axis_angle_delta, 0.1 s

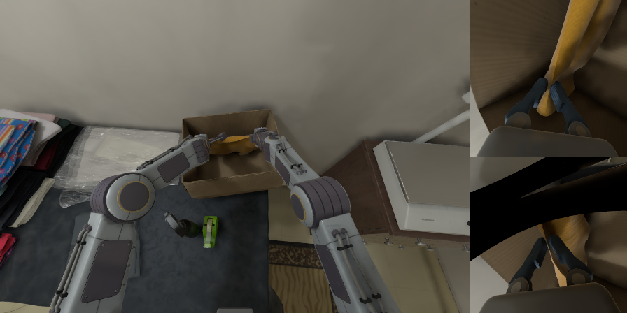R 638 -96 151, 64 8 -76, -76 -10 -65, 2. L 606 134 152, 64 9 -76, -75 -11 -65, 4. Base. Head 0 63. Camera 223 0 762, 45 0 -89, 0 -100 0

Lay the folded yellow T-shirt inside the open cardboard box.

right position: -3.8 -0.6 -3.9; rotation: -0.14 0.99 0.00 11.1; gripper: 0.0
left position: -3.8 -0.6 -3.8; rotation: -0.14 0.99 0.00 11.1; gripper: 0.0
base: 0.0 0.0 0.0
head: 0.1 0.0
